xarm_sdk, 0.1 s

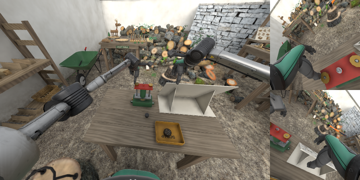R 573 -194 305, 0 0 -100, 100 -2 0, 80, tips 15 0 125, 23 94 125, 6 94 125, -10 40 66, -22 39 60. L 677 53 207, -1 1 -100, -100 3 1, 81, tips 9 2 123, 24 -94 125, 6 -94 125, -10 -40 66, -22 -39 60. Base. Head 5 40. Camera 101 9 610, 74 7 -67, 9 -100 0
right.set_servo_cartesian([573.3, -193.8, 304.9, 179.9, 0.1, 88.9])
right.set_gripper_position(705)
right.move_thumb(14.9, -0.5, 124.6)
right.move_index(23.4, 94.2, 125.2)
right.move_middle(6.3, 94.0, 125.2)
right.move_ring(-10.2, 39.8, 66.1)
right.move_little(-21.7, 38.9, 59.6)
left.set_servo_cartesian([676.8, 52.5, 207.0, 179.5, 0.7, -91.6])
left.set_gripper_position(720)
left.move_thumb(9.4, 1.9, 123.2)
left.move_index(23.8, -94.3, 125.4)
left.move_middle(6.4, -94.4, 125.2)
left.move_ring(-10.0, -40.3, 66.1)
left.move_little(-21.6, -39.1, 59.5)
base.move(0.0, 0.0, 0.0)
head.move(5.1, 39.9)

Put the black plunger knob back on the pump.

right.set_servo_cartesian([573.4, -195.1, 304.5, 180.0, 0.1, 89.0])
right.set_gripper_position(709)
right.move_thumb(14.6, -0.7, 124.3)
right.move_index(23.4, 93.4, 125.0)
right.move_middle(6.3, 93.6, 125.2)
right.move_ring(-10.2, 39.8, 66.0)
right.move_little(-21.2, 39.4, 59.2)
left.set_servo_cartesian([676.5, 37.4, 207.6, 179.6, 0.6, -91.3])
left.set_gripper_position(716)
left.move_thumb(19.4, 1.9, 124.2)
left.move_index(23.7, -94.5, 125.4)
left.move_middle(6.3, -94.6, 124.8)
left.move_ring(-10.0, -40.3, 66.2)
left.move_little(-21.0, -39.2, 58.9)
base.move(0.0, 0.1, 0.0)
head.move(5.2, 39.9)
